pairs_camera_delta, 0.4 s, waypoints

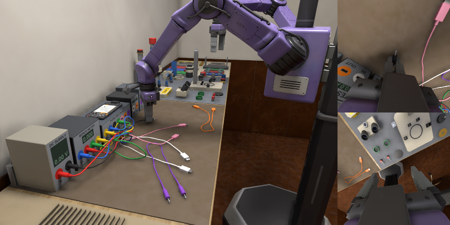R 258 -337 1259, 0 93 37, 54 -31 78, 94. L -84 23 995, 0 93 37, 28 35 -89, 10. Base. Camera 412, 0 -93 -37

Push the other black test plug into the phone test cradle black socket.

R: position x=+0 y=+0 z=+0 | L: position x=-6 y=-70 z=-42 rotation rx=+0.1 ry=-15.0 rz=-6.3 grip=-10 | base forward=+0 left=+0 turn_left=+0.0
